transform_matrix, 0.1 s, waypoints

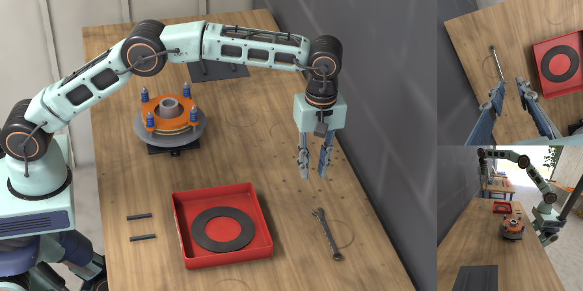R 629 -201 201, -1 0 -100, -100 1 1, 28. Base. Camera 210 -1338 1231, 14 76 -63, 98 -19 -1
matrix: -0.011 -1.000 -0.007 0.629 -1.000 0.011 -0.001 -0.201 0.001 0.007 -1.000 0.201; gripper: 0.028
base: 0.000 0.000 0.000

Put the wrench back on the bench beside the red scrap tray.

done
